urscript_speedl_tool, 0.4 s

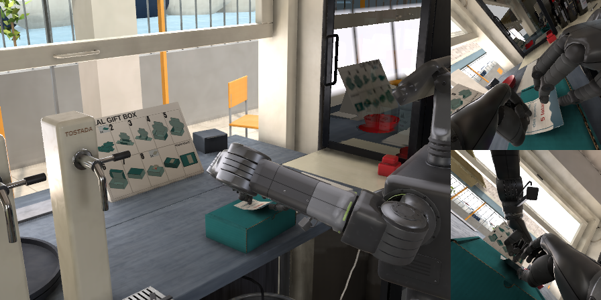R 118 617 1416, -58 55 61, -44 -83 34, 19, tips 15 30 125, 21 63 126, 4 64 125, -13 64 121, -27 66 110. L 59 642 1470, 11 96 26, -37 28 -89, 0, tips 21 -44 80, 17 -48 125, 6 -43 75, -10 -40 66, -22 -38 60. Base. Camera 729, -1 31 95, 100 2 0

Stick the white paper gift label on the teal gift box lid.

speedl(in_tool([0.000, -0.016, -0.020, 0.00, 0.00, 0.00]), a=5) # right
rq_move(205) # right
set_thumb([0.000, 0.000, 0.000]) # right
set_index([0.000, 0.000, 0.000]) # right
set_middle([0.000, 0.000, 0.000]) # right
set_ring([0.000, 0.000, 0.000]) # right
set_little([0.000, 0.000, 0.000]) # right
speedl(in_tool([0.000, 0.001, -0.002, 0.00, 0.00, 0.00]), a=5) # left
rq_move(255) # left
set_thumb([0.000, 0.000, 0.000]) # left
set_index([0.000, 0.001, 0.001]) # left
set_middle([0.000, 0.000, 0.000]) # left
set_ring([0.000, 0.000, 0.000]) # left
set_little([0.000, 0.000, 0.000]) # left
set_base([0.000, 0.000, 0.000])
